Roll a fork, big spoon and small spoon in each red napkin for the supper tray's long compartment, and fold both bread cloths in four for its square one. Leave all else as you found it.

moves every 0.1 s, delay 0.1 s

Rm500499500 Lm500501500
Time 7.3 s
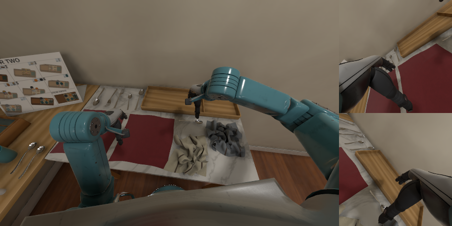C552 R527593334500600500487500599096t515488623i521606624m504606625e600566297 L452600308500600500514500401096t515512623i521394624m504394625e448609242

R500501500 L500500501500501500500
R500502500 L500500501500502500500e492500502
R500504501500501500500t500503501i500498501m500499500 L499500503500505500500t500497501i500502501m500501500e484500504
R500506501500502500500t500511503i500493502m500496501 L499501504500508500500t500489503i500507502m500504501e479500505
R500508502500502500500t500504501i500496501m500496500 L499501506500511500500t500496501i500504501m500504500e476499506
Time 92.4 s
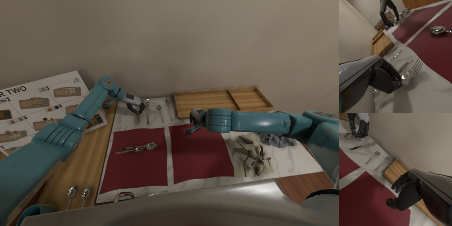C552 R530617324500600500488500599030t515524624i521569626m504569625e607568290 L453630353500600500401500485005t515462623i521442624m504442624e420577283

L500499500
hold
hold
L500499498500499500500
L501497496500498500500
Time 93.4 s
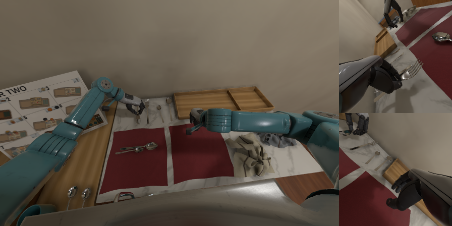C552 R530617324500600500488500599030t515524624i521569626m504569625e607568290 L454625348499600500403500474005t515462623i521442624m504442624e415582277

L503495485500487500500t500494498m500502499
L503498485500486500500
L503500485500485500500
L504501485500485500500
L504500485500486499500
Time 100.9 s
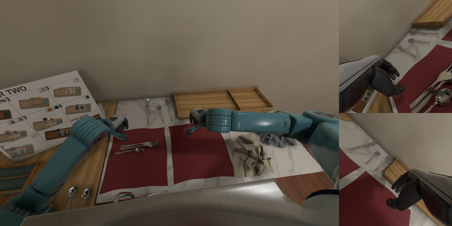C552 R530617324500600500488500599030t515524624i521569626m504569625e607568290 L446619315500600500504500400027t515474625i521432626m504432625e403599239

Le471469517
Le474469517
Le478470517
Le481470517
Le484470516
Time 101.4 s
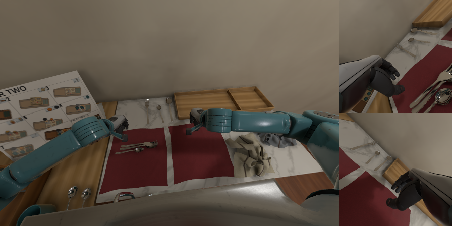C552 R530617323500600500488500599030t515524624i521569626m504569625e607568290 L446619315500600500504500400027t515474625i521432626m504432625e388583248

Le487470516
Le490471515
Le493478511
hold
hold
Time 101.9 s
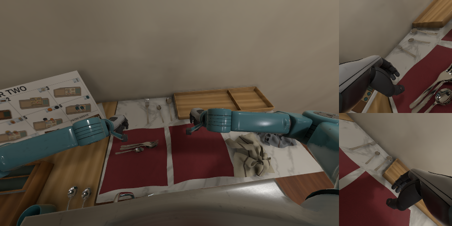C552 R530617324500600500488500599030t515524624i521569626m504569625e607568290 L446620315500600500504500400027t515474625i521432626m504432625e382569256

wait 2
R500500501 L500500501 B499500500
R500500503 L500500503 B498500500
R500500505 L500500504 B496501500
R500500506 L500500506 B494501499
R500500508 L500500508 B492502499
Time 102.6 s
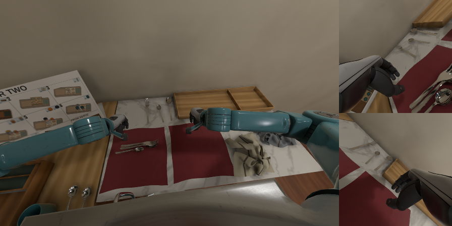C552 R530617325500600500488500599030t515524624i521569626m504569625e606568291 L446620316500600500504500400027t515474625i521432626m504432625e382568256

R500500509500499500500 L500499509 B491502499
R500500511 L500500511 B489502499
R500500513e499495504 L500500512 B488502499
R500499513 L500500513 B487502499
R500499514 L499500514 B486502499
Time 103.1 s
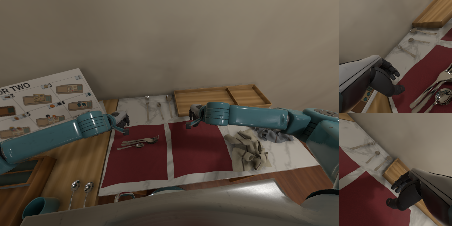C552 R530617331500600500487500599030t515524624i521569626m504569625e606567292 L446620322500600500504500400027t515474625i521432626m504432625e384568259

R499500516 L500500515 B486503499
R500500517 L501499515 B485503499
R500500517 L500500516500499500500 B484503499
R500500516 L500500516 B484503499
R500500516 L500500515 B485503499
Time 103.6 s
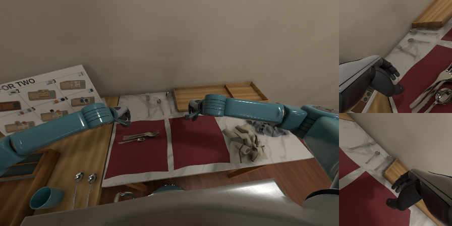C552 R530617338500600500487500599030t515524624i521569626m504569625e604566294 L446620330500600500504500400027t515474625i521432626m504432625e386569263

R499500517500499500500 L499500516 B485502499
R500500516 L499500516 B485502499
R500499515 L500499515 B486503499
R500499514 L501500513e505497508 B486503499
R499500514 L499500513 B487502499
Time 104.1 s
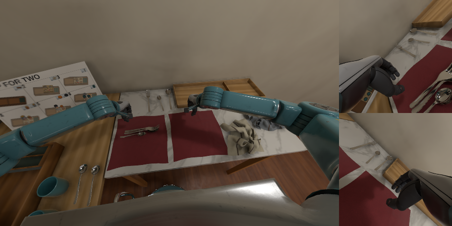C552 R530617348500600500486500599030t515524624i521569626m504569625e601565296 L445619339500600500505500400027t515474625i521432626m504432625e389568267

R500501512 L500500511 B489502499
R501501510 L501500510 B491502499
R500500509 L500500509 B492502499
R499500507 L499500507 B493501500
R499500505 L500500505 B495501500
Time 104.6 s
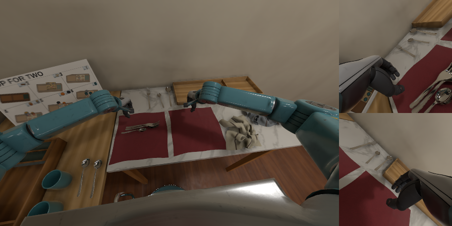C552 R530617353500600500486500599030t515524624i521569626m504569625e600565298 L445620344500600500505500400027t515474625i521432626m504432625e391568270

R500500504e500496503 L500500503 B496500500
Re501496502 L500500502
hold
hold
hold
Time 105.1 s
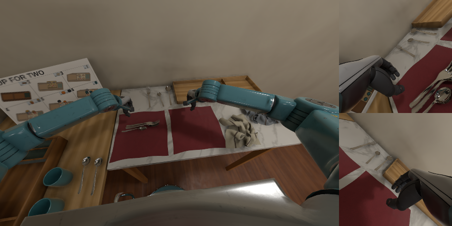C552 R529617355500600500486500599030t515524624i521569626m504569625e599564299 L445619345500600500505500400027t515474625i521432626m504432625e392568271

hold
R496501500 L499501500
R491502500 L497502501
R483504500 L494503502500499500500
R476505500i500499500 L491505502500498500500
R470507500 L489506502500498500500
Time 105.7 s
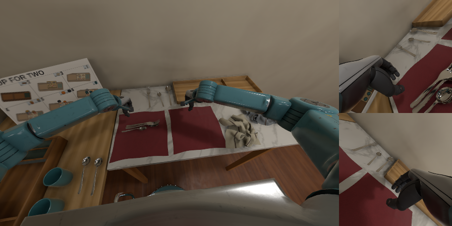C552 R526618355500600500486500599030t515524624i521569626m504569625e596565300 L444620346500600500505500400027t515474625i521432626m504432625e392568271

R466508501 L488507503500498500500
R464508501t500501500m500499500 L488507503500498500500
R464508500t500499500m501500500e468505509 L487508503500498500500
R464508500t500501500m500499500 L487507503500498500500
R464508501t500499500m500501500 L488507503500498500500
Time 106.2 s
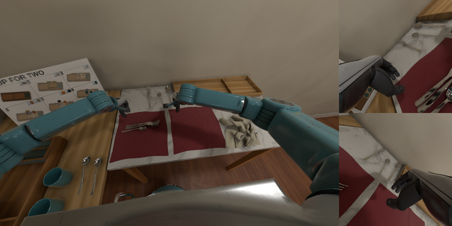C552 R508622355500600500486500599029t515525624i521568626m504569625e580570305 L438624347500600500509500400027t515474625i521432626m504432625e390568269

R464508501t500504500i500497500m500499500 L488507503500497500500
R466508500t500501500i499500500 L489507503
R471508500t500503500i500498500 L490508502500498500500
R477509500t500499500i500501500 L492508501
R485509500 L495507501
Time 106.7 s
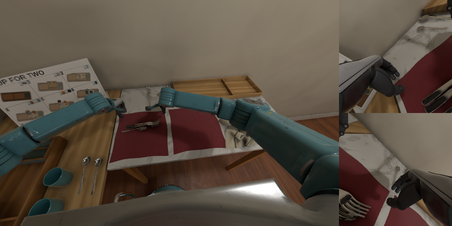C552 R490626355500600500486500599026t516527624i521567626m504568625e563572306 L432628348500600500513500401027t515474625i521432626m504432625e389569267

R492509500 L498507501
R497508501 L500508500
R498509501e497500500 L500508500
R498509501 L500508500
R498508500 L500508500
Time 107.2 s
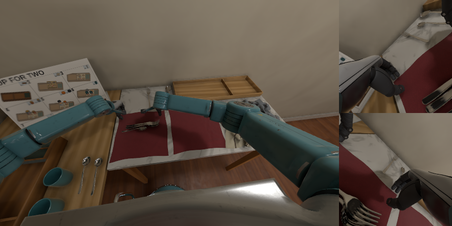C552 R485631355500600500486500599027t515526624i521568626m504568625e557574305 L430632349500600500513500401027t515474625i521432626m504432625e390571266

R499508500 L501507500
R499507500 L501505500
R499505500 L500504500
R499503500
hold
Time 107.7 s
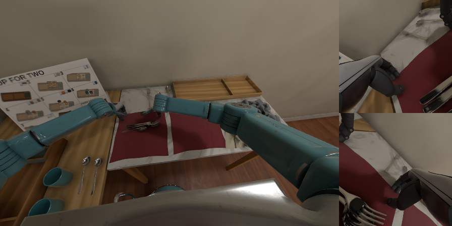C552 R485635355500600500486500599027t515526624i521568626m504568625e556575304 L431635349500600500513500401027t515474625i521432625m504432625e391572266

R500501500
Ri500501500
hold
L500501500501499500500i499499500
R500501500503500500500 L500502500503499501500
R500501499505500501500 L500501499505500501500
hold
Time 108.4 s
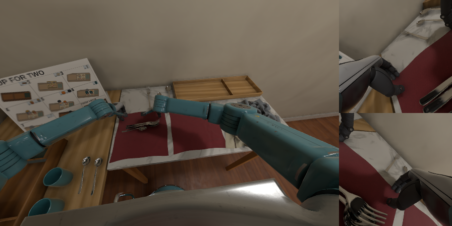C552 R484635355500600502486498599027t515526624i521568625m504568625e556575304 L430635349500600502514502401028t515475625i521432625m504432625e391573266

Li501500500
Rt500500501 Lt499500500
hold
R500501501501500500500t500501500i500498500m500498500 Lt499498500i500502500m500502500
R500502500t500504499i500496499 L500502500t500495499i500504499
R500502499t501510497i500492498m500496499 Lt501488497i499508498m500504499
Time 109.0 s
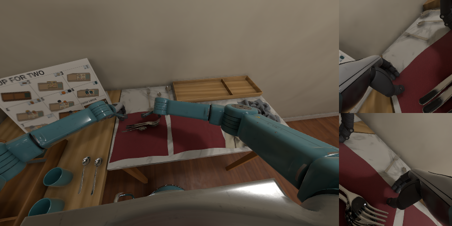C552 R484635355499600505486495599026t515526624i521567626m504567625e557576304 L430635349499600505514505401026t515474624i521433625m504433625e390573265

Rt501514497i500491498m500496499 Lt502482495i499511497m500506498
Rt501509498i500495499m500497499 L500501500t500501501i500500501m500501500
R501500500t501510497i499494498m500496499 L500500499t499505502
Rt499491503i500505502m500501501 L500500498t499509503m500498501
R500500499t499490503 Lt499506502
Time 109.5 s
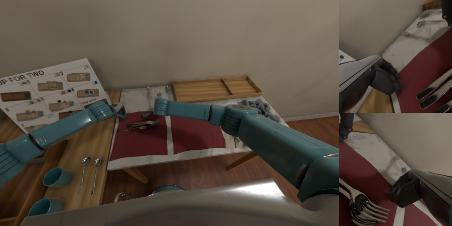C552 R485635355499600505486494599004t516541621i521557623m504562624e557576304 L430635348499600505514505401015t516466623i521437625m504436625e390573264

Rt499491503i501505502m500501501 Lt499503501i500501500m500502500
R500501499 Lt500499500i500503499m500501500
R500501498 L500502498t500502500i500501500m500502500
Rt500497501
Rt500500501i500498500m500498500 Lt499501501i500501500m500502500
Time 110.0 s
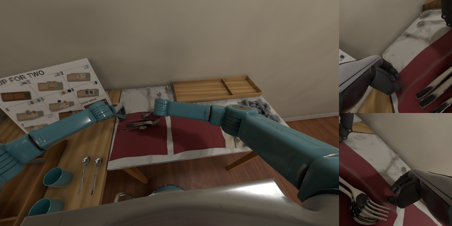C552 R485635354499600506486494599016t515532624i521563625m504563625e557576304 L430635348499600505514505401014t516466623i521438625m504437625e390573264

Rt500503500m500499500 L500501499t500500501m501500500
R501502499t501510497i499493498m500497499 Lt500494498i500505498m500502499
R501502499t502517494i499489496m500494498 L500502499t501487496i499510497m500505498
Rt500500501i500499501m500498501 Lt501489496i499508497
R500500499t499496503i500501502m500497501 L500500499t501490497i500507498m500504499
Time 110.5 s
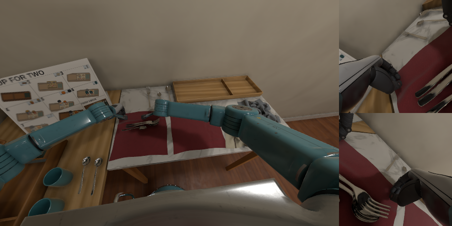C552 R485635354499600505486494599000t516543621i521555623m504558624e558577303 L431636347499600505514505401000t516458621i521445623m504441624e390573264

R500500497t499495503i500500502m500497501 L500500498t501492497i500506498m500503499
R500501497t499500501i500496500m500495500 L500500497t501492497
R500501497t500503501i500494500m500495500 L501500497t501492497i499507498m500502500
Ri500494500m500495500 Lt499508504i500496503m500497503
Rt500503501i500494500m500495500 Lt499505504i500499502m500500503
